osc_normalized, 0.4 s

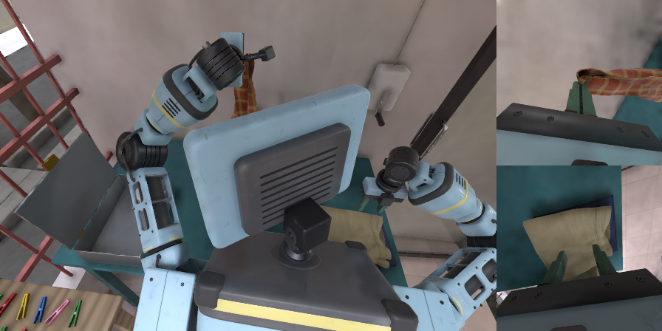R 428 -263 903, 0 0 -100, 2 -100 0, 49. L 580 186 1286, 94 0 -33, -33 -3 -94, 2. Base. Camera -56 77 1569, 67 8 -74, 14 -99 2

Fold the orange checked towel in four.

[0.000, 0.000, 0.000, 0.000, 0.000, 0.000, 0.11, 0.058, -0.147, 0.001, 0.000, 0.000, 0.000, 1.00, -0.063, 0.151, 0.000]
